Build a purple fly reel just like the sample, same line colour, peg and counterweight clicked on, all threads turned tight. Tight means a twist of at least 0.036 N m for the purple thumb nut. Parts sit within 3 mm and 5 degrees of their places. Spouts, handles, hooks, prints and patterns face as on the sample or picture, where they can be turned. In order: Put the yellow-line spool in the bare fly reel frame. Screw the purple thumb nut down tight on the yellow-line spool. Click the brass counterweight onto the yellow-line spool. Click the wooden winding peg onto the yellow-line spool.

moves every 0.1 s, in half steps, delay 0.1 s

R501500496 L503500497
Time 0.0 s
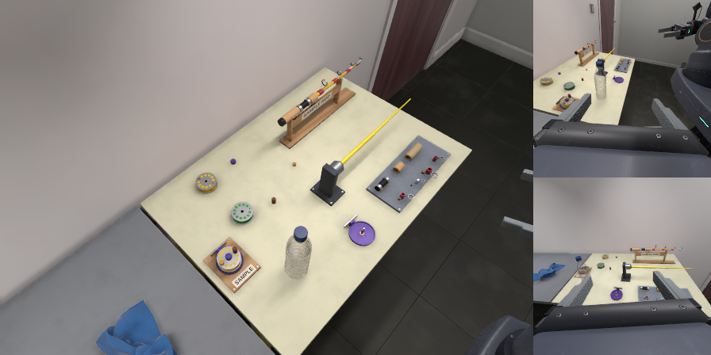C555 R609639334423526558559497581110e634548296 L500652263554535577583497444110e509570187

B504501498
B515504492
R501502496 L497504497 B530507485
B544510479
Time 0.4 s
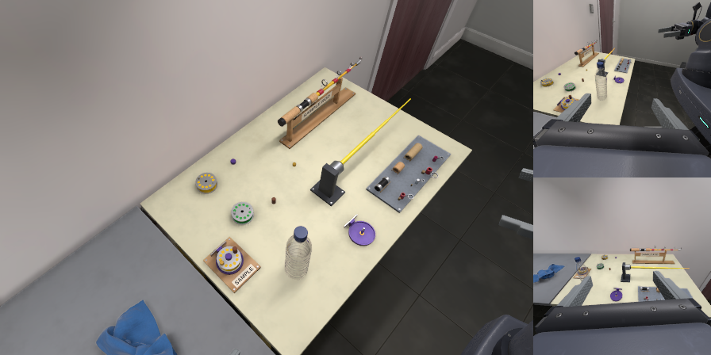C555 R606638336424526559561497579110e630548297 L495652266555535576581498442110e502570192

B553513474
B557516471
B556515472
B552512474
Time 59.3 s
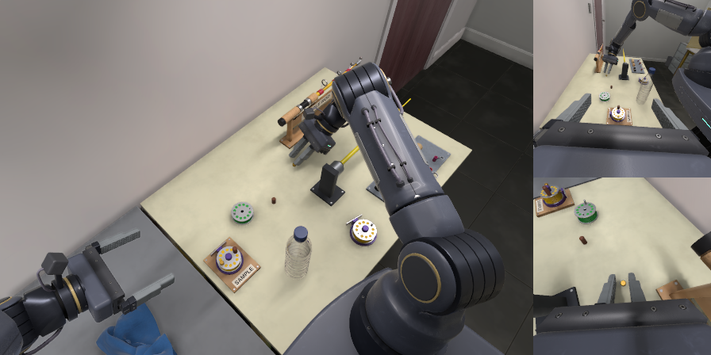C555 R517714414439574471458500591022e543614376 L447653314570535562567497426110e437570240

hold
R501510498500498500500
R499520497
R499520497
R501512498
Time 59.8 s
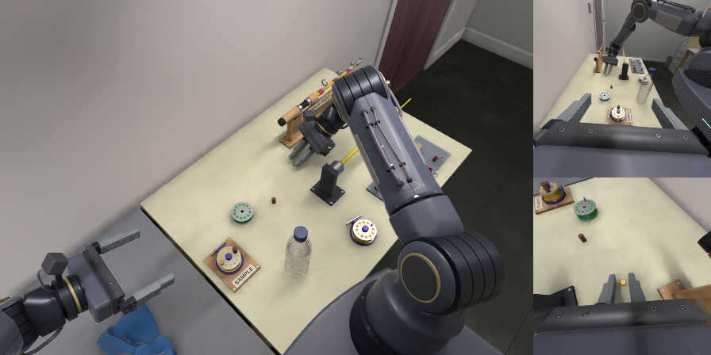C555 R517717414439574471457500590022e543618377 L447653314570535562567497426110e437570240

hold
R501502498
hold
R501498498501500498478
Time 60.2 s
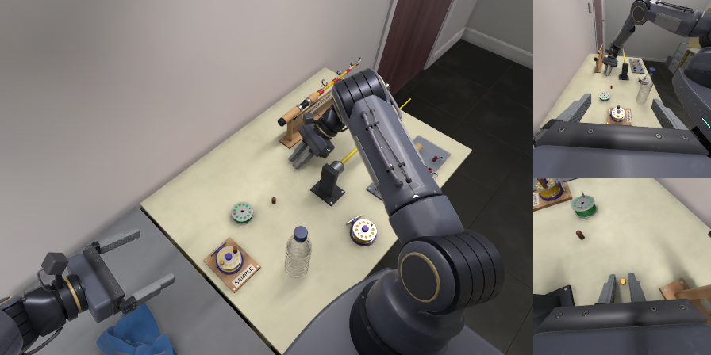C555 R517718414439574471457500590022e544619377 L447653314570535562567497426110e437570240

R501498498
hold
hold
hold
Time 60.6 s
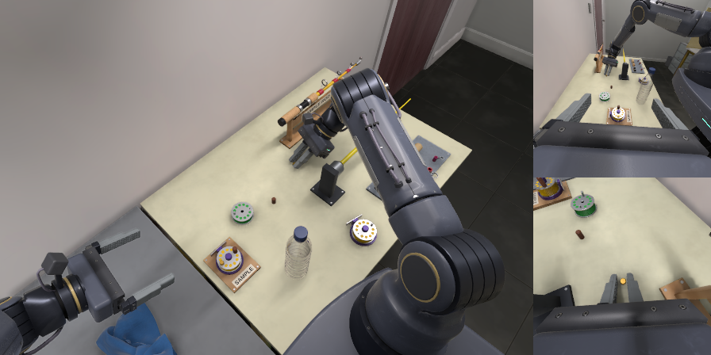C555 R517718414439574471457500590011e543618377 L447653314570535562567497426110e437570240

hold
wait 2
R501480498e492492498
R500460496
R499432488
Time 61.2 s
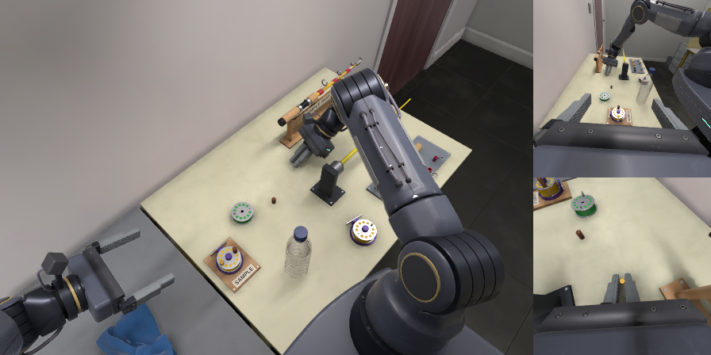C555 R517716414439574471457500590010e542615376 L447653314570535562567497426110e437570241

R503414479
R505406461500502500500
R510410441499504502500
R519422423499506502500e499404455
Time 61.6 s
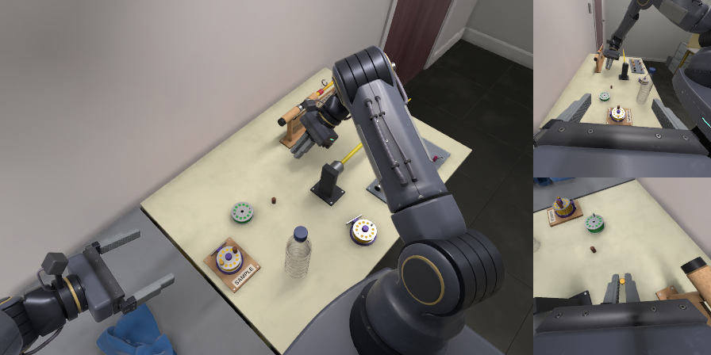C555 R517698408439574472458500591010e542595370 L447653314570535562567497426110e437570241

R528440414498506499500
R536460406498508499500
R544474402500508500500
R552490403500510500500
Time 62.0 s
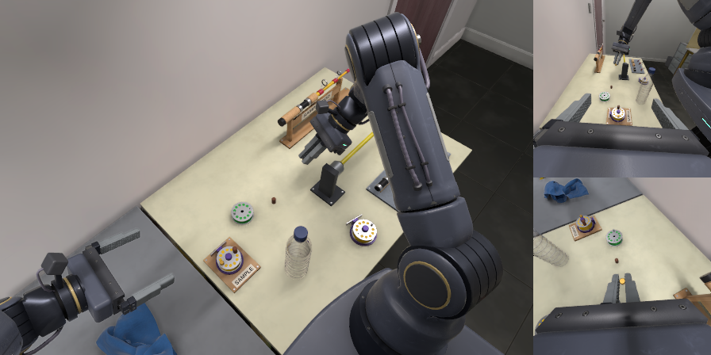C555 R524687389437574476464500593010e546578361 L446653314570535562567497426110e437571240

R557502408498510499500
R564512411498512499500e531484495
R568522417500512500500e531500508
R570532422500512500500e536518522
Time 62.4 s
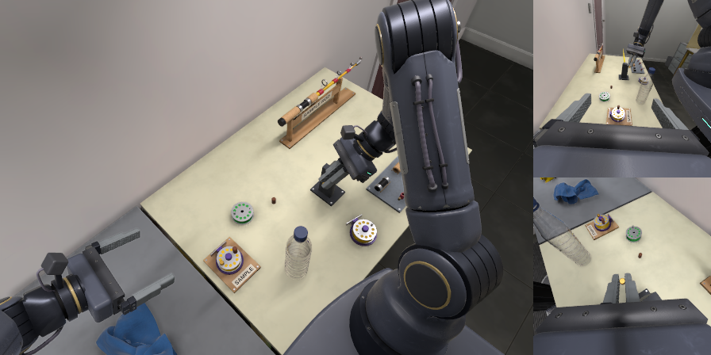C555 R536688370435574481472500596010e553573359 L447653314570535562567497426110e437571241

R572540428498514499500e542534533
R568550439498516499500e543554545
R564560449500516500500
R545560466500514500500
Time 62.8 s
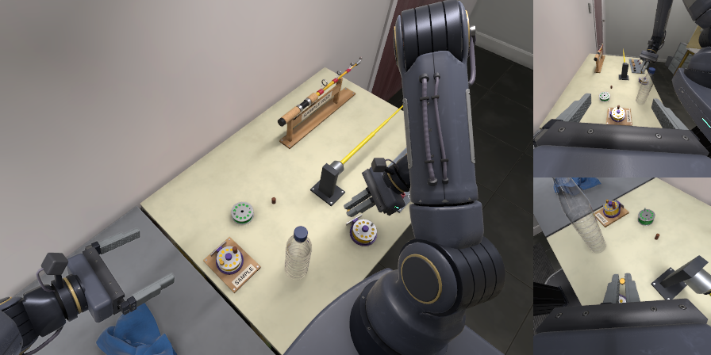C555 R551698356433574488483500599010e563584368 L446653314570535562567497426110e437571241

R526554483501512498500
R510538494
R504522497500502500500
R501508498
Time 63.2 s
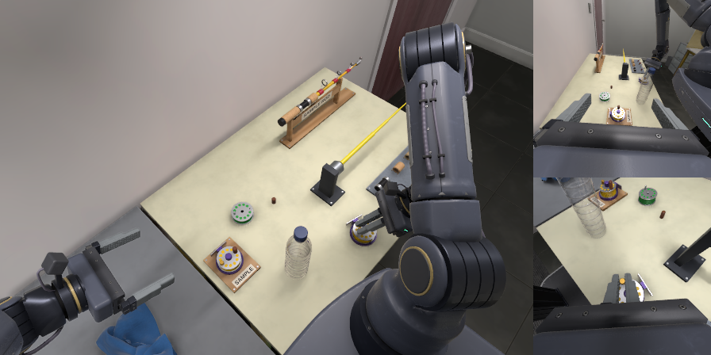C555 R556708352433574493490500599010e567594373 L446653314570535562567497426110e437571241

R501502498
R501500498
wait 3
R499500497
R499504497
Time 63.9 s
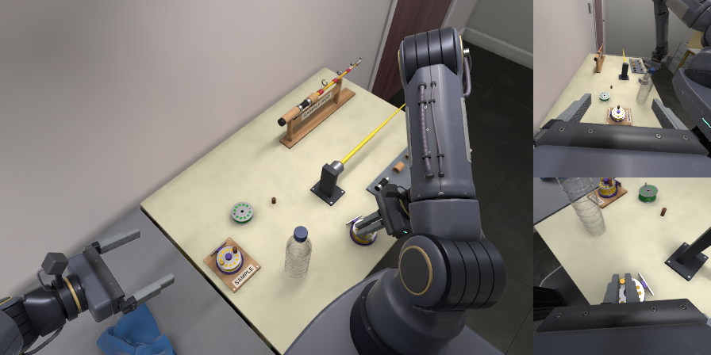C555 R556709352433574493490500599010e568595374 L447653314570535562567497426110e437571241

R501506498
R501508498
R501510498
R501510498
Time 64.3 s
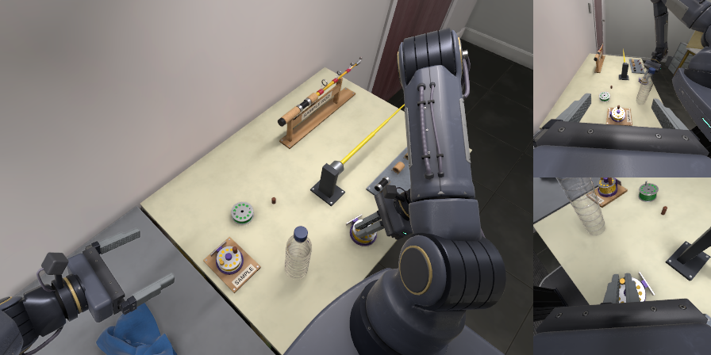C555 R555711352433574493490500599010e568597375 L447653314570535562567497426110e437571241

R501508498
R501510498
R501514498
R501518498
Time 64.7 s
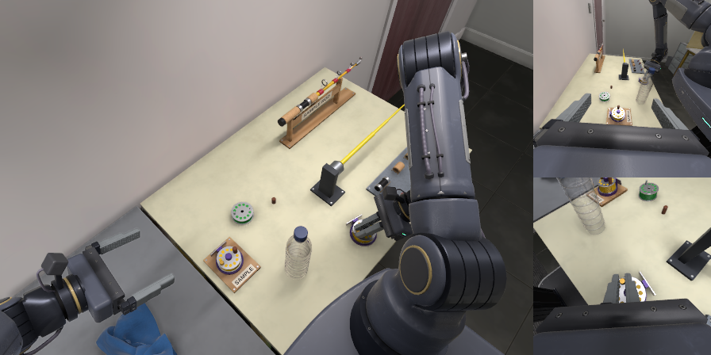C555 R555711352432573493490500599010e569598375 L446653314570535562567497426110e437571241

R501520498
R500520500
hold
hold
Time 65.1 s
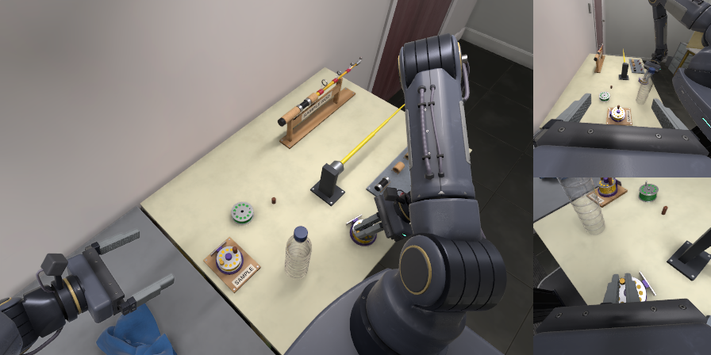C555 R555712352431572493490500599010e569599375 L446653314570535562567497426110e437571241

R501510498
R501500498
R503494499
R503488499
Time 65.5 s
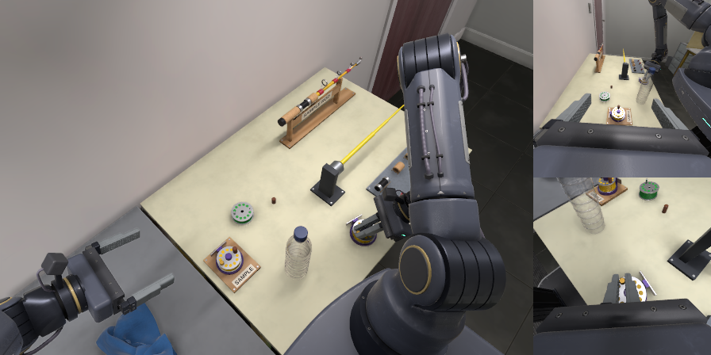C555 R555712352432573493490500599010e568598375 L446653314570535562567497426110e437571241

hold
R499494497
hold
hold
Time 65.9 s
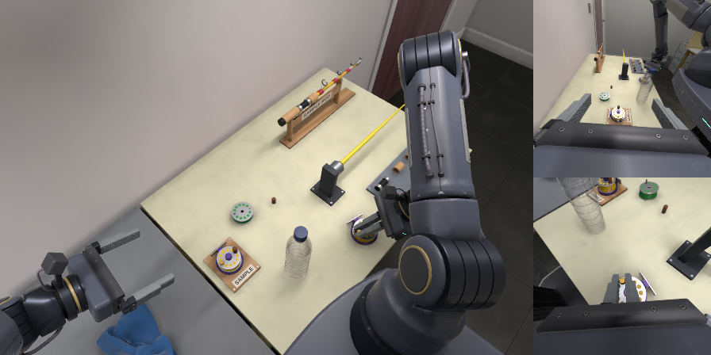C555 R555711352433574493490500599010e568597374 L447652314570535562567497426110e437571240

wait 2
R501502498
R501506498500500500510
R501504498500500500507
hold
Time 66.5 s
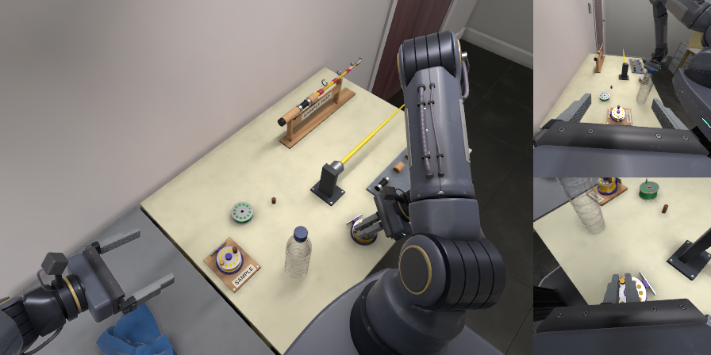C555 R555712352433574493490500599010e568598375 L447653314570535562567497426110e437571241

R501498498
R501496498
R501484498e489486495
R498470499500502500507
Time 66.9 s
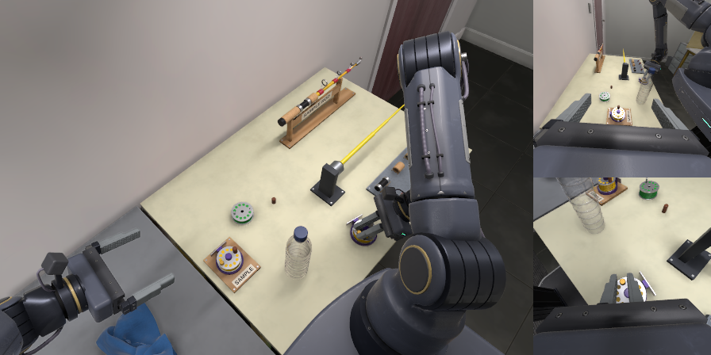C555 R556711352433574493490500599017e567596374 L447653314570535562567497426110e437571241

R480466504501510498500
R458470509501520498500
R431480516500524500500
R411490524500526500500
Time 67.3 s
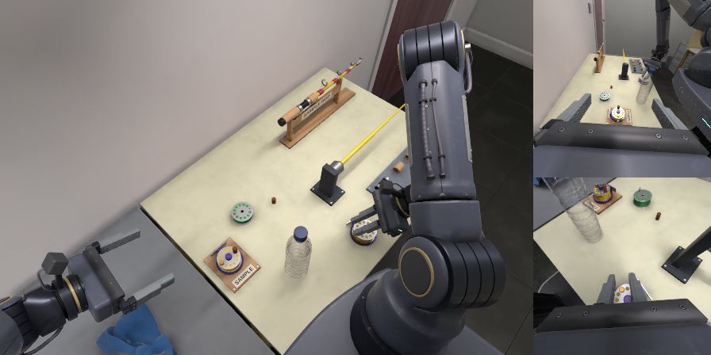C555 R549705354433574500500500600024e564588370 L447653314570535562567497426110e437571240

R401496531501526498500
R404500534501524498500
R409502539500522500500e438492486
R408504545500522500500
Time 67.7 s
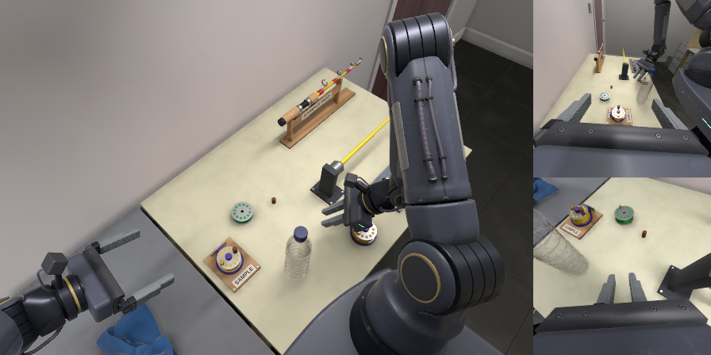C555 R529705361435575511518500598024e552585367 L446653314570535562567497426110e437571241

R410504550500520500500 L501500498
R417506554502520501500
R422508558502518501500
R431512558501518498500
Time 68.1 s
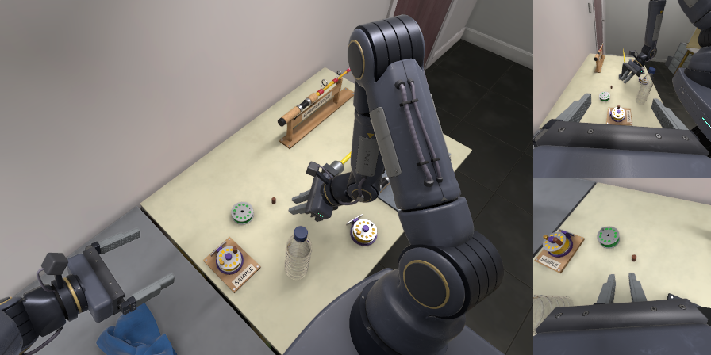C555 R510706372437575521532500595024e541585364 L446653314570535562567497426110e437571241

R451520548501516498500
R470524530500510500500
R490520515500506500500
R499512506
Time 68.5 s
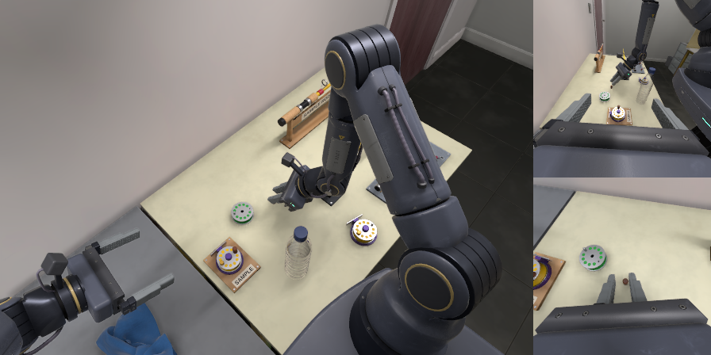C555 R500711381440576526541500591024e535589364 L446653314570535562567497426110e437571241

R501506498
hold
R501500498
hold
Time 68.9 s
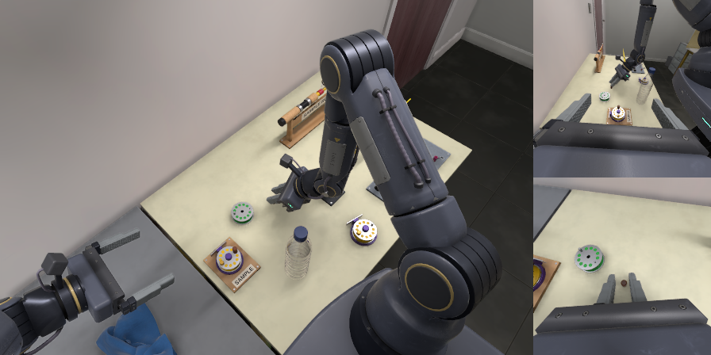C555 R500712381440576527542500591024e534590364 L446653314570535562567497426110e437571241

hold
R504512500502498501500
R504524502
R504522502
R500514500
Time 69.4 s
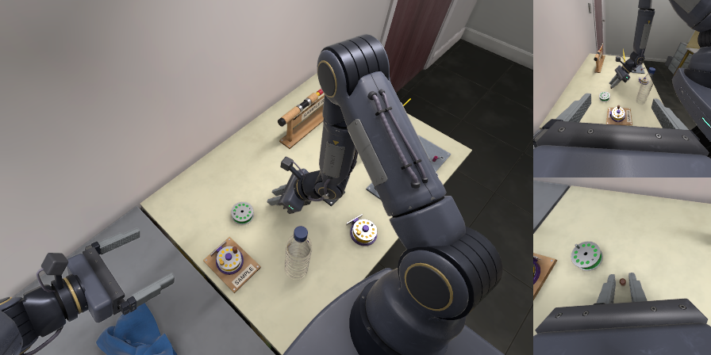C555 R500716382440575527541500591024e533594366 L446653314570535562567497426110e437571241

R501506498
R501502498
R503500499
R503500499500500500476
hold
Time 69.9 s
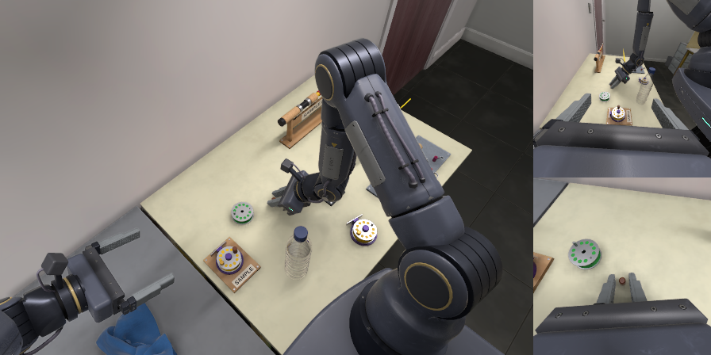C555 R500717382440575527541500591024e533595367 L446653314570535562567497426110e437571241

hold
hold
hold
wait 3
R501484498
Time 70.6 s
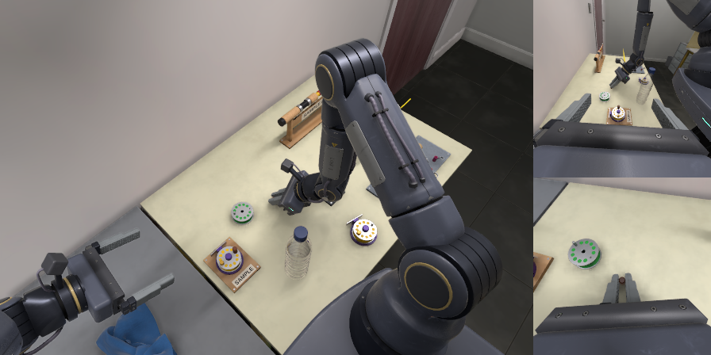C555 R500717382440575527541500591011e533595367 L446653314570535562567497426110e437571241

R504468495
R519462478500494500500
R537464460500490500500
R561472447499486502500
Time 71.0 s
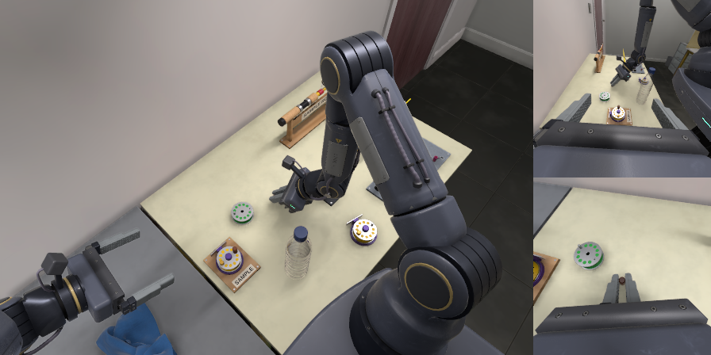C555 R503711379439575526538499592011e537588365 L446653314570535562567497426110e437571241

R580478438499482502500
R593482438500480500500
R596484446500480500500
R603484456500480500500
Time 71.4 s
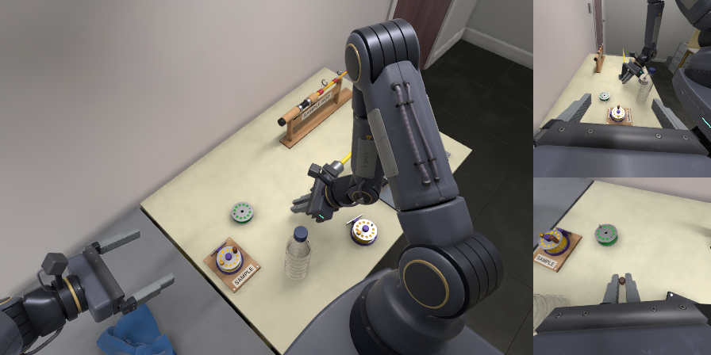C555 R520707367436575518526499596011e549586367 L446653314570535562567497426110e437571241

R606486464500480500500
R607486471500480500500
R611486475500478500500
R609490485500476500500e548508507
